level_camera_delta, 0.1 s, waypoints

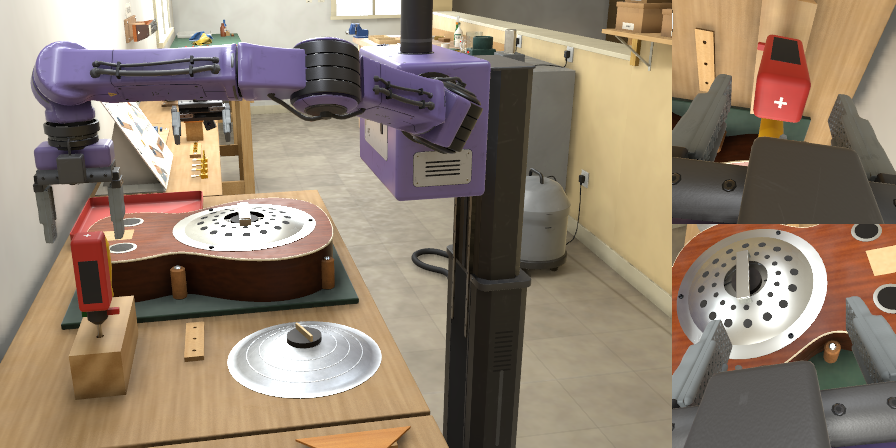R -289 318 1521, 14 50 -85, -99 0 -17, 94. L -354 329 952, -1 100 0, -99 -1 -16, 80. Base. Camera 552, -1 32 95, 100 2 0

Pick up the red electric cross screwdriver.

R499499500500500499500 L500548502501501499500 B500500500
